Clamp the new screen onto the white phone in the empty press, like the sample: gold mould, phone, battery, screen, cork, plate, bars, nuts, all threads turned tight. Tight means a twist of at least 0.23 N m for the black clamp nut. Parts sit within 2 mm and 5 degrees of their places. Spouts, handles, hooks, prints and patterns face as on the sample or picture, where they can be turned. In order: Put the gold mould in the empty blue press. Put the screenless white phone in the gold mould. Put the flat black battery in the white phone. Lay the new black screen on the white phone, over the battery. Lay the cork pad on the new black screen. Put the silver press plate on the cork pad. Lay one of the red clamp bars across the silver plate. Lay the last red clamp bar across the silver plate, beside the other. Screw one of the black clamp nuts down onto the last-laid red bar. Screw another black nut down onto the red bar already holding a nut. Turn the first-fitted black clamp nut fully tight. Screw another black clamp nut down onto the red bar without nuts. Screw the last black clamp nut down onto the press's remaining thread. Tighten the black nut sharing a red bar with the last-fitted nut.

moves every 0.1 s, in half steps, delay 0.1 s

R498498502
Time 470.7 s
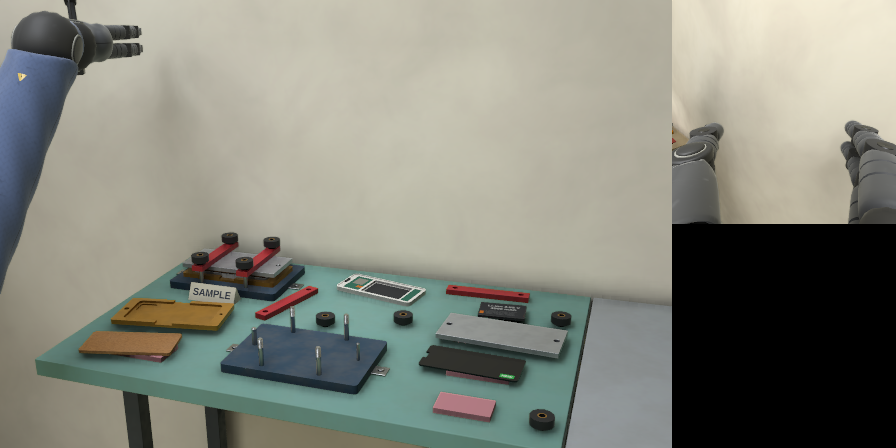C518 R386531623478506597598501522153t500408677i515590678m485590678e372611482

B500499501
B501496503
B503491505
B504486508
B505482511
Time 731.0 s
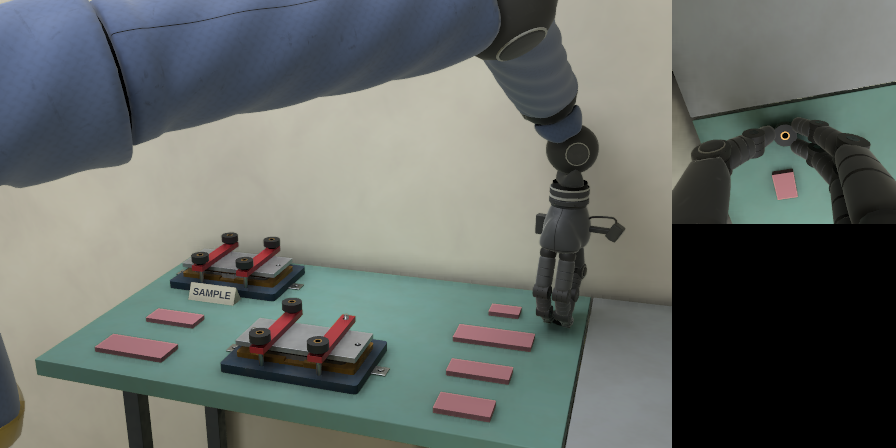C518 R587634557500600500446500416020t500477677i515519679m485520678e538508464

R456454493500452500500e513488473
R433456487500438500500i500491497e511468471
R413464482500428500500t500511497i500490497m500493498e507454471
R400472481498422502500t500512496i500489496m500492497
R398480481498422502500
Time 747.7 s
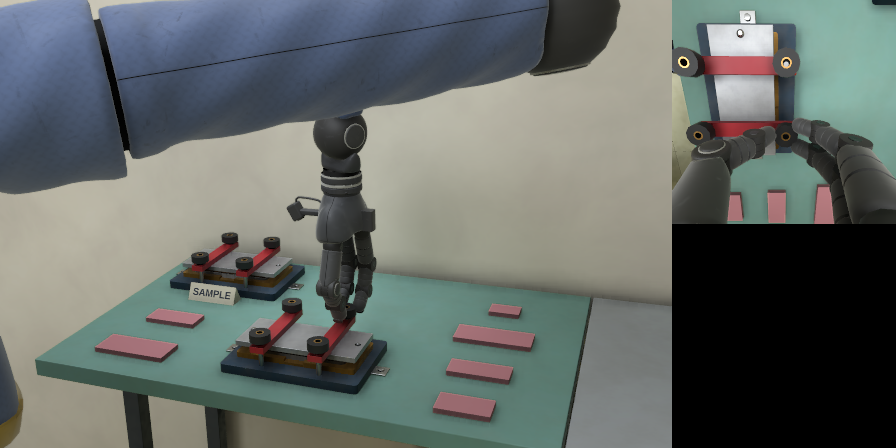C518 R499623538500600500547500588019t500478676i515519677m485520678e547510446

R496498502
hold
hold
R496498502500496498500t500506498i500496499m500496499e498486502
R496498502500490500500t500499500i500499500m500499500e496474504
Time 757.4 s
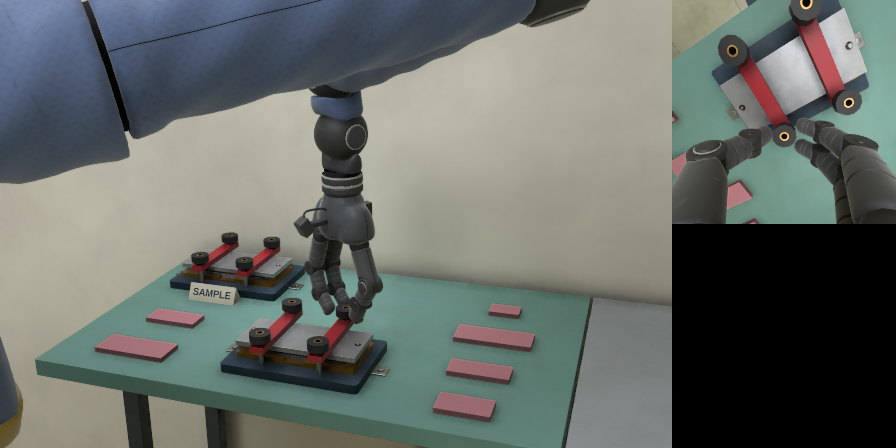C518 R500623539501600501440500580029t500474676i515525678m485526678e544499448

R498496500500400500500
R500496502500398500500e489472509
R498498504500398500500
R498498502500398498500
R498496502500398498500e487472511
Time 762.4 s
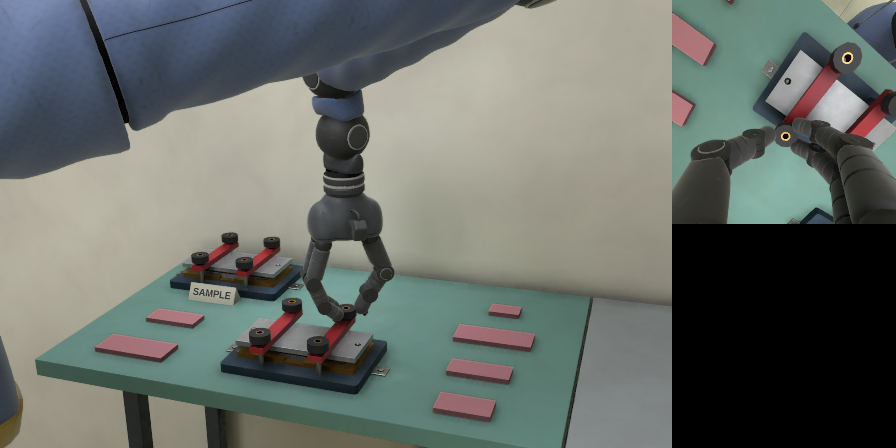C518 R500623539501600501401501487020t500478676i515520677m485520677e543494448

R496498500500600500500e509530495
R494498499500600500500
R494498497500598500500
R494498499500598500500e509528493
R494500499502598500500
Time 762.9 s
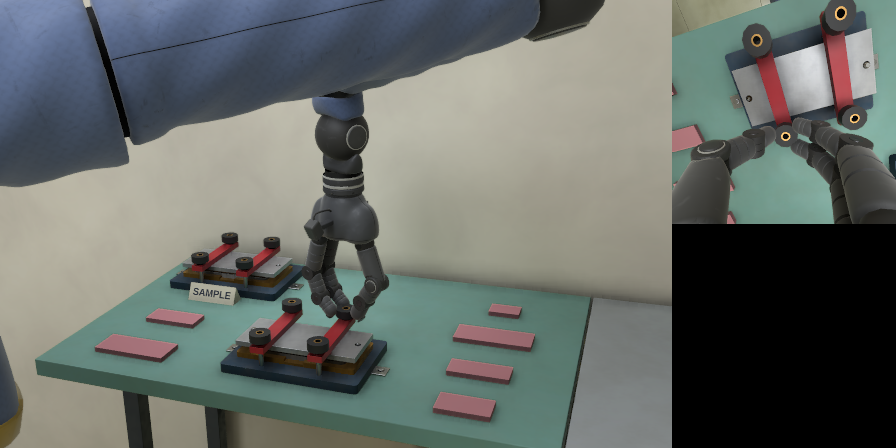C518 R500623538501600500428500570019t500478676i515520677m485520677e545502447

R494498499502600500500e507530495
R494498499500598500500
R494498501500600500500e504526498
R494498501500598500500
R494498501502598500500e504526496
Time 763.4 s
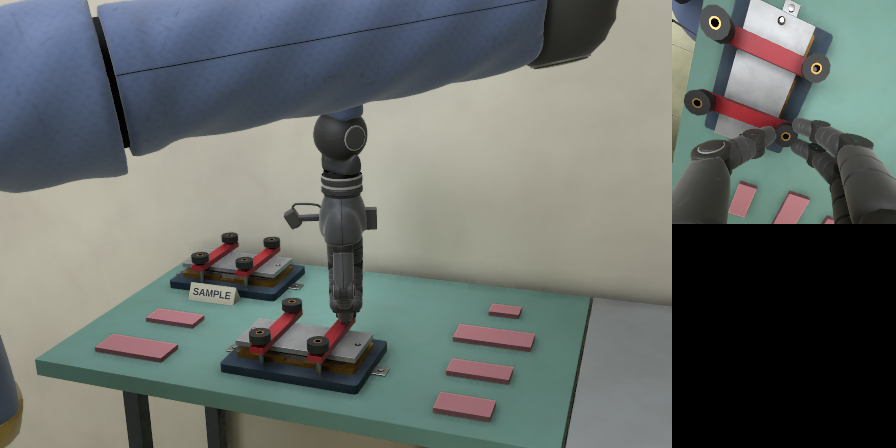C518 R500623538501600501502499600019t500478676i515520677m485520677e547508446

R494498501502578500500
R494498501500538500500
hold
hold
R498498500500500500500
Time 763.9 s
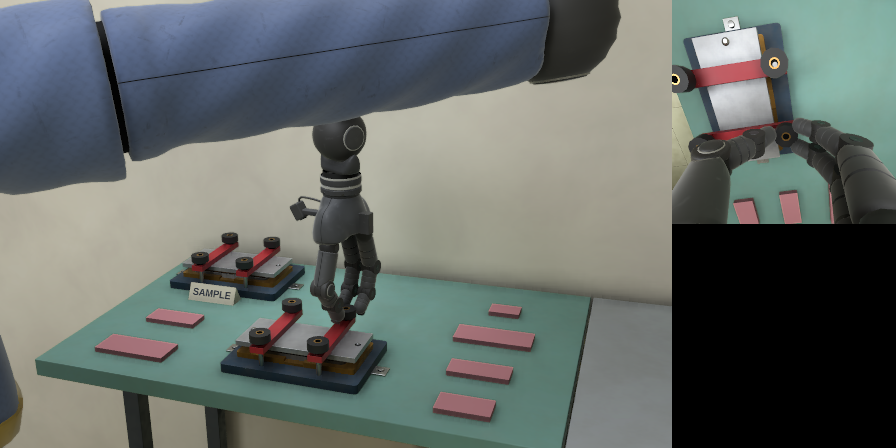C518 R499623538501600501553499585019t500478676i515520677m485520677e547512446

hold
hold
hold
R496498500500496500500t500510497i500494498m500493498e498490502
R496498500500490500500t500504499i500497499m500497499e498484502
R496498500500474500500t500499500i500501500m500501500e498488502
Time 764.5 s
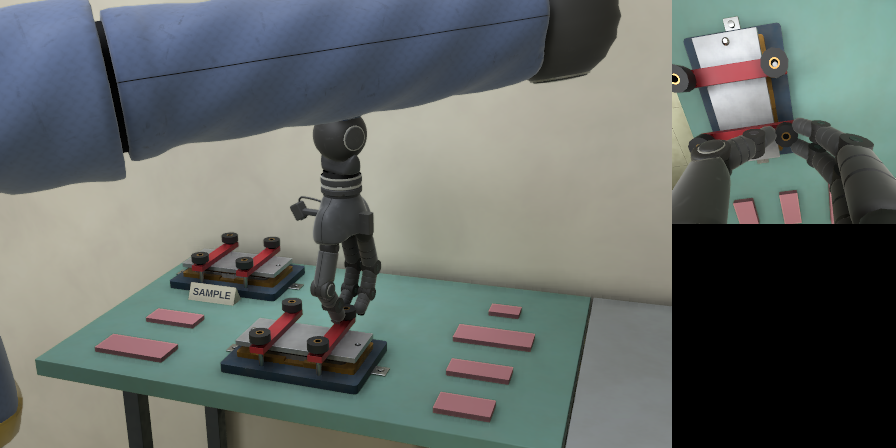C518 R499623538501600501553499585019t500479676i515520677m485520677e547511445

R496498500500454500500t500498500i500501500m500502500
R498498500500430500500t500497500i500502500m500503500e498486500
R498498500500412500500t500497500i500502500
R500498500500406500500
R500498500498404500500m500501500e496478504
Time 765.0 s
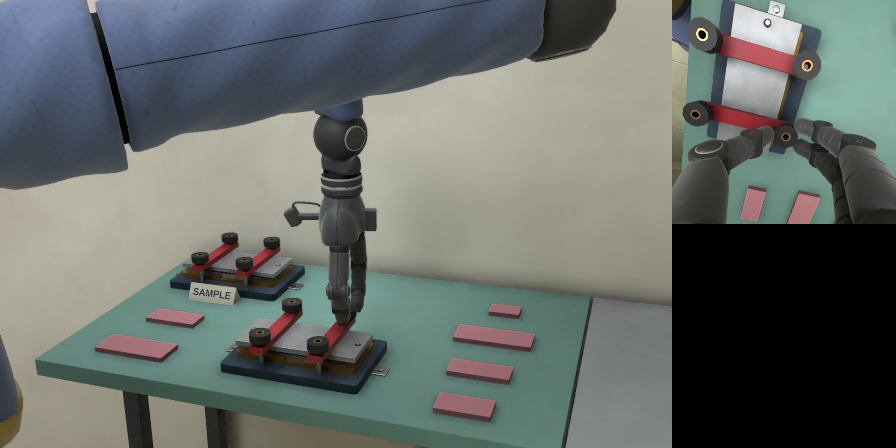C518 R499623538500600501506499600026t500475676i515523678m485524678e547506446

R500498500498404498500
R500496502500400498500i500501500m500501500e493474505
R500496502500398500500t500499500i500502500m500501500
R500496502500400500500m500501500e494474503
R498498502500400500500t500499500
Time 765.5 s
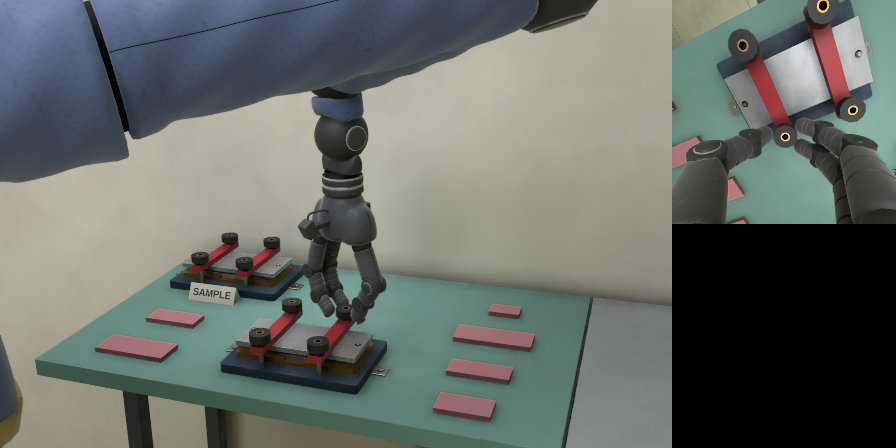C518 R500623538501600501425500566029t500474676i515525678m485525678e545499447

R498498502498398500500m500501500
R498498502498400498500e489472511
R498496504500398498500t500499500
R498496502500400500500
R498496502500400500500e489474507
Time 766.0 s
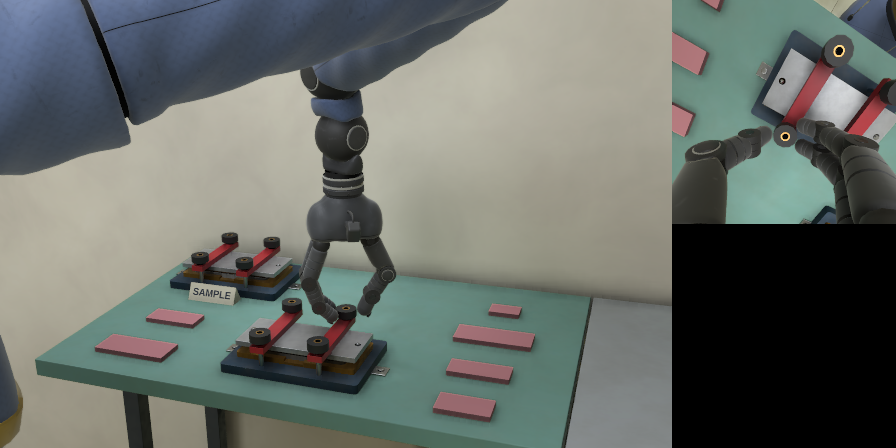C518 R500623539501600501402501480031t500473676i515526678m485526678e542492450

R498498502500398500500
R496496502500398500500
R496496502500400500500e485472512
R496498500500400498500
R496496502500398498500
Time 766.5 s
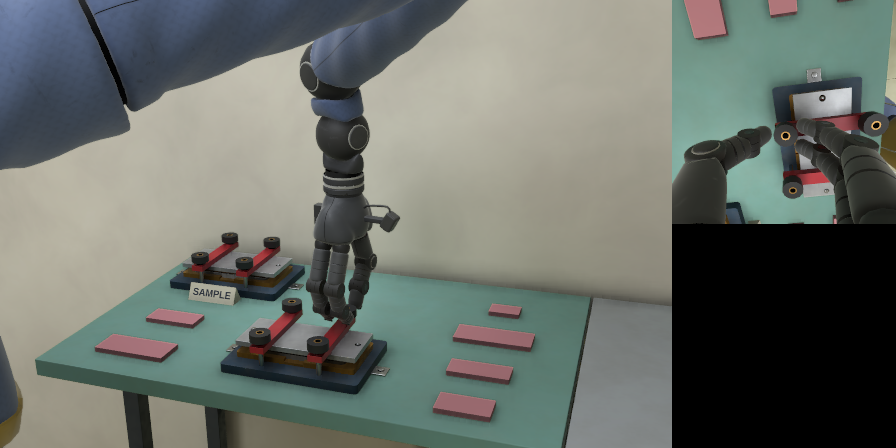C518 R500623539500600501457501410031t500472676i515526678m485526678e539484452

R494498499498400500500e482472514
R496496500498400500500
R496498500500398500500
R496498500500398500500e481470512
R496496498500398500500
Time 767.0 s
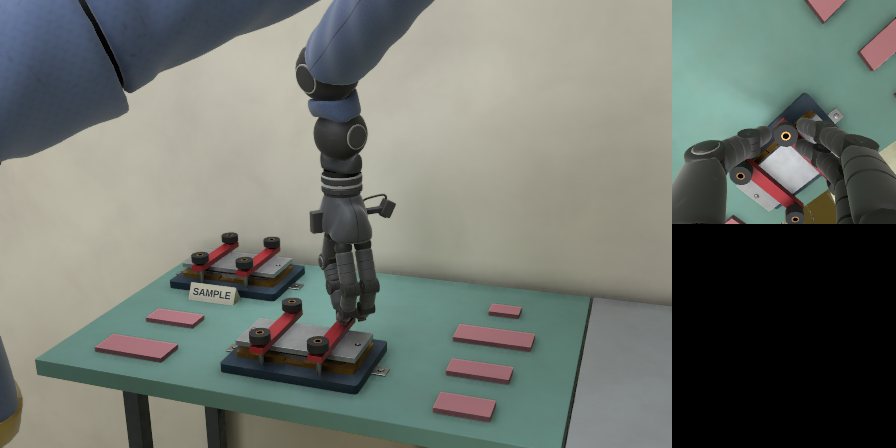C518 R499623539501600500538500408031t500472676i515526678m485526678e533475455

R496496498500400500500
R496498498500400500500e476470515
R496498498500400500500
R498496500500398498500
R498496498500400500500
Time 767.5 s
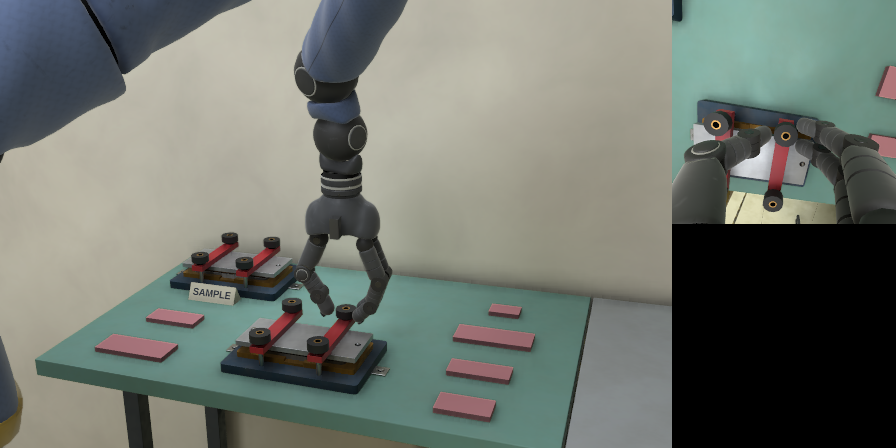C518 R499623539500600501599500485031t500472676i515526678m485526678e527466459

R498496498500420500500
R496498498500458500500
R498498500
R498496500500498500500
hold
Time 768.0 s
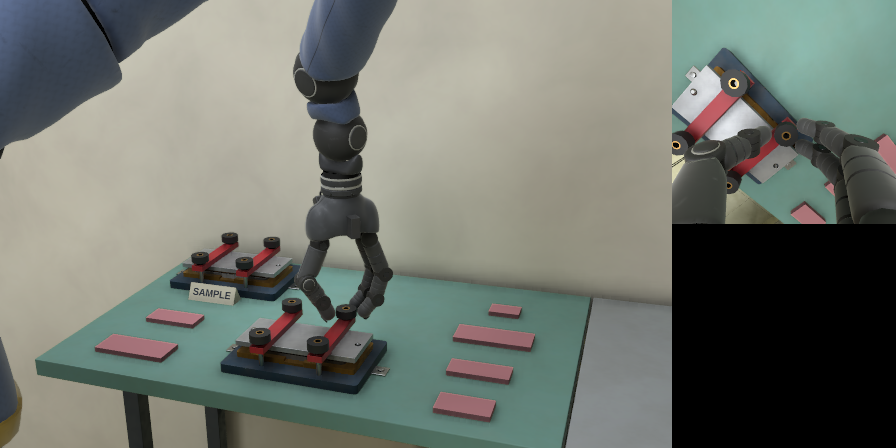C518 R499623539500600501592499540031t500472676i515526678m485526678e523461461

hold
R496498502500502500500t500504500i500496500m500496500
R496498502500504500500e512518497
R498498502500512498500i500496500m500496500e525532491
R498498502500526500500t500504500i500496500m500496500
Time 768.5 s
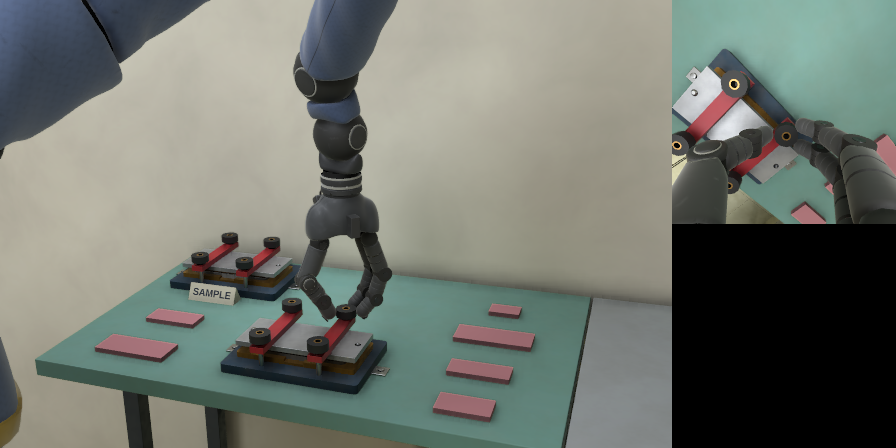C518 R499623539500600501592500540028t500474676i515524678m485524678e524462461

R496498502500556500500t500499500i500501500m500495500
R498498502500586500500t500504499i500497499m500496499
R496498502500602500500t500515494i500488496m500489496
R498498504500606500500t500525489i500480492m500481492
R498498502500606500500t500526488i500479492m500479491e523538489
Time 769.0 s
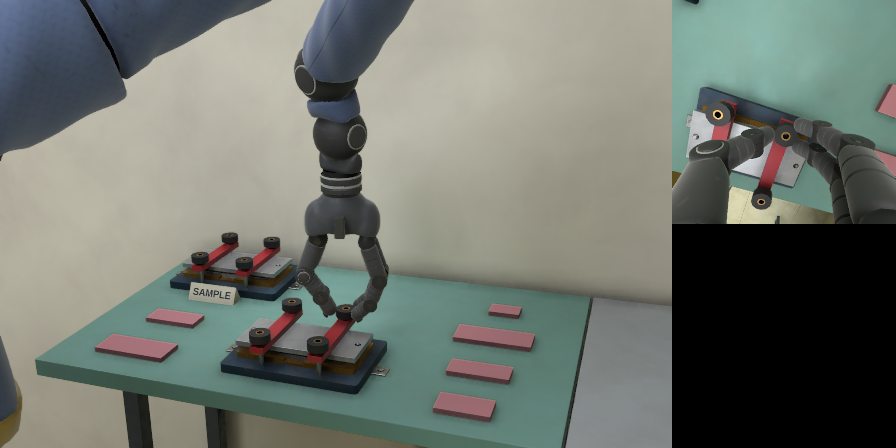C518 R499623539500600501598500483022t500477676i515522678m485521678e531470457

R498498502500604500500i500479492m500479492
R498498502500602500500m500479492
R498496502500600500500t500525489e519536490
R498498502502598500500
R498498502502600500500
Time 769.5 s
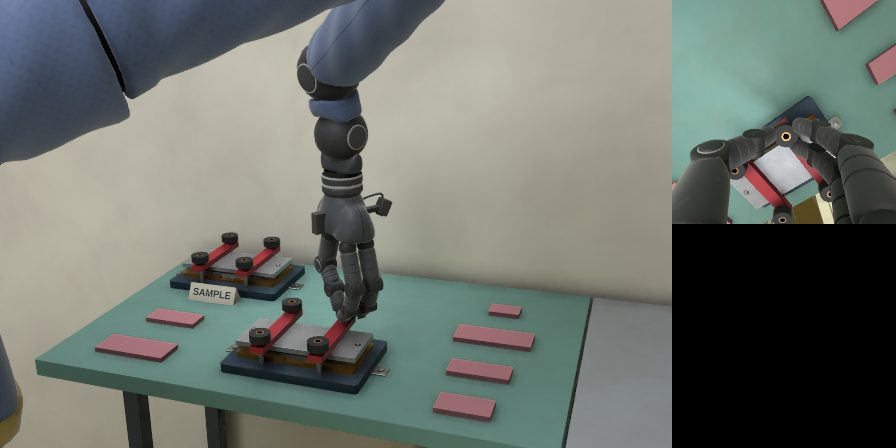C518 R499623540500600500543500410019t500479675i515520677m485520677e536480454

R498496500500600500500e517534490
R498498500500600500500
R498498500500600500500
R498498500500598500500e513532491
R498498500500600500500
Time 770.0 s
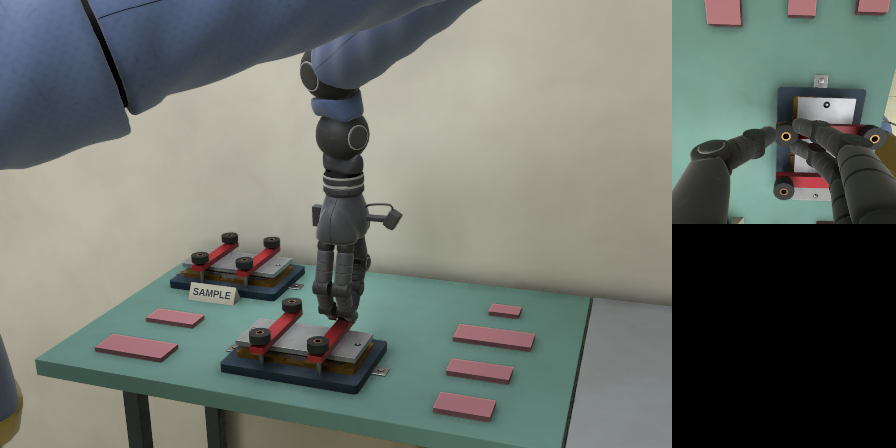C518 R500623539500600500455500411019t500479675i515520677m485520677e541488451

R496498500502600498500
R496498500502598498500e513532489
R496498500500598500500
R496498500500592500500e504516498
R496498500500576500500e502504498
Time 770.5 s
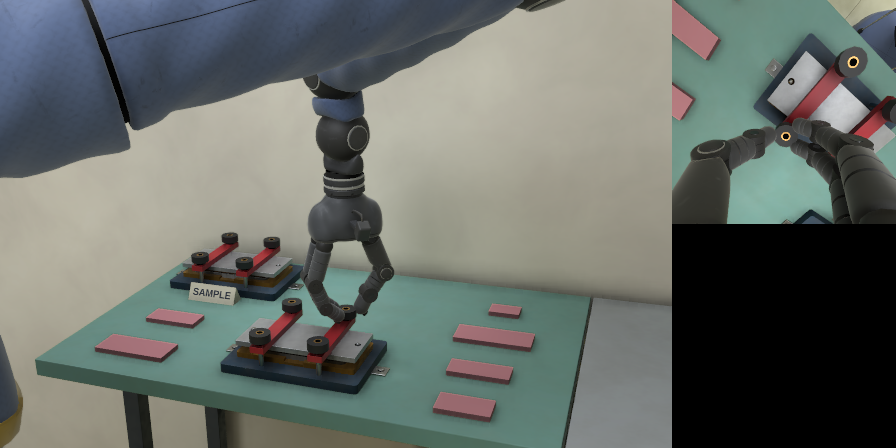C518 R500623539501600500402501481019t500479675i515520677m485520677e544496448

R496498500502564500500
R496498500502558500500
R496498500500558500500e504516496
R496498502500558500500
R496498502500558500500t500524489i500481493m500481493
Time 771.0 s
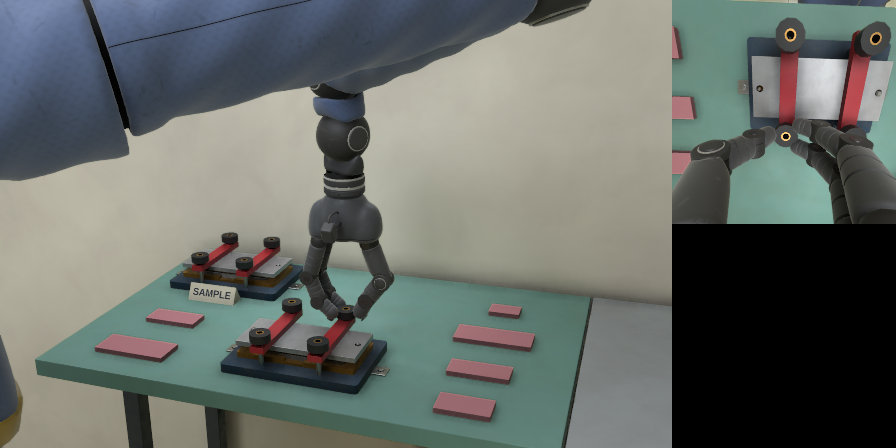C518 R500623538500600501409500541019t500479676i515520677m485520677e545498447

R496498500500558500500e500504502
R496498500500558500500t500526488i500480492m500480492
R494498501500558500500t500524489i500481493m500481493e502506498
R494498501500560500500e498498504
R496498500500560500500t500526488i500480492m500480492e493478505
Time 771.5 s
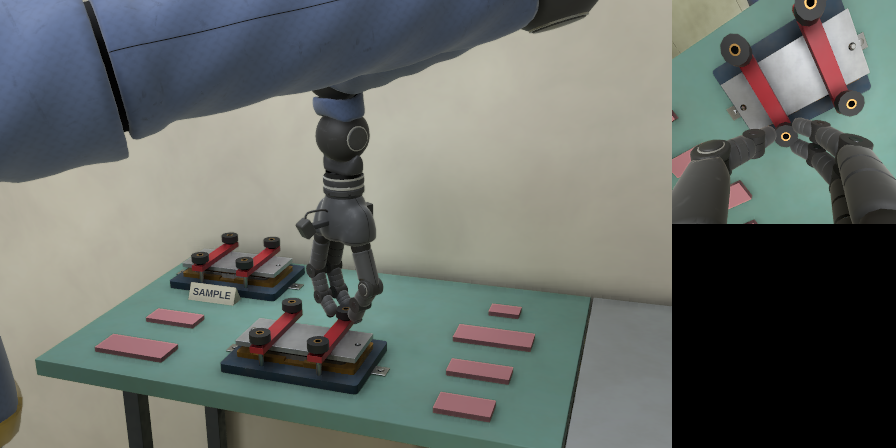C518 R500623538500600501439500579019t500479676i515520677m485520678e545500447

R496498502500552498500
R496498502500536498500
R496498502500524500500
R496498502500520500500
R496498502500520500500
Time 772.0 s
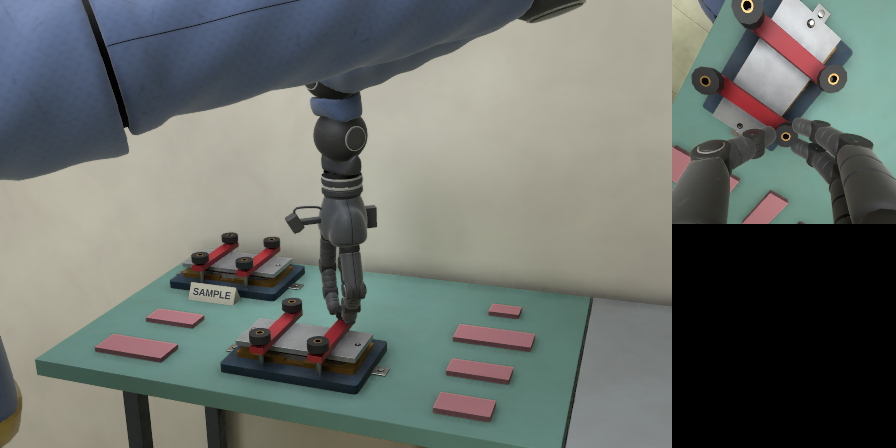C518 R500623538501600500479500598019t500478676i515520677m485520678e544498448

R496498502500522500500
R496498502500522500500e502506498
R496498502500520500500
R496498502500520500500
R496498502500522500500
